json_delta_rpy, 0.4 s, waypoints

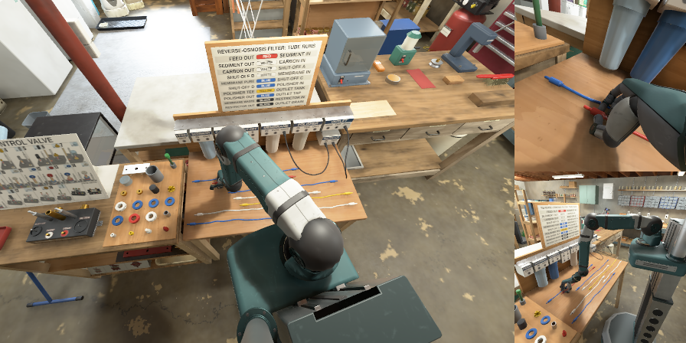R 575 196 -2, 8 39 -92, 98 -18 1, 1, tips 18 35 106, 18 57 108, 6 44 70. Base. Head -18 58. Camera 5 152 980, 50 -16 -85, -31 -95 0

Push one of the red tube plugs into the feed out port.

{"arm": {"position": {"x": -1.5, "y": 2.4, "z": 25.5}, "rotation": {"roll": 1.9, "pitch": 1.7, "yaw": -2.5}, "grip": 0.00, "thumb": {"thumb_x": 2.0, "thumb_y": 17.9, "thumb_z": -10.8}, "index": {"index_x": 4.1, "index_y": -20.2, "index_z": -12.7}, "middle": {"middle_x": 0.0, "middle_y": 0.0, "middle_z": -4.8}}, "base": {"forward": 0.1, "left": 0.0, "turn_left": 0.0}, "head": {"pan": -0.1, "tilt": 0.0}}
